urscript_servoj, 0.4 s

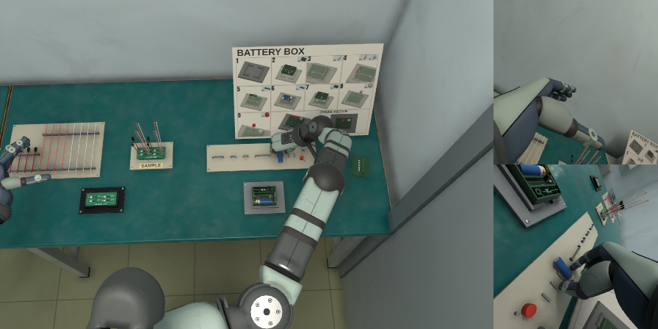R joints 100 46 -2 51 -48 -46 -86, 521 -447 21, 16 -5 -99, 29 96 0, 14, tips 12 21 105, 13 57 105, 5 37 63, -8 34 56. L joints 144 68 31 126 -14 13 1, 525 147 388, 29 -95 -9, -95 -28 -13, 81, tips 13 10 103, 18 -89 104, 3 -89 105, -11 -90 102. Torso joints 698. Base. Camera -4 -146 1279, 38 -14 -92, -33 -94 0
servoj([1.7535, 0.8095, -0.0370, 0.8951, -0.8405, -0.8079, -1.5048]) # right
rq_move(211) # right
set_thumb([0.012, 0.021, 0.105]) # right
set_index([0.013, 0.057, 0.105]) # right
set_middle([0.005, 0.037, 0.063]) # right
set_ring([-0.008, 0.034, 0.056]) # right
servoj([2.5101, 1.1823, 0.5466, 2.1925, -0.2470, 0.2318, 0.0196]) # left
rq_move(0) # left
set_thumb([0.013, 0.010, 0.103]) # left
set_index([0.018, -0.089, 0.104]) # left
set_middle([0.003, -0.089, 0.105]) # left
set_ring([-0.011, -0.090, 0.102]) # left
set_torso([0.698])
set_base([0.000, 0.000, 0.0000])

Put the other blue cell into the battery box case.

servoj([1.7516, 0.8099, -0.0357, 0.8934, -0.8402, -0.8083, -1.5052]) # right
rq_move(255) # right
set_thumb([0.012, 0.031, 0.105]) # right
set_index([0.013, 0.048, 0.106]) # right
set_middle([0.005, 0.037, 0.062]) # right
set_ring([-0.008, 0.034, 0.055]) # right
set_base([0.000, 0.000, 0.0002])
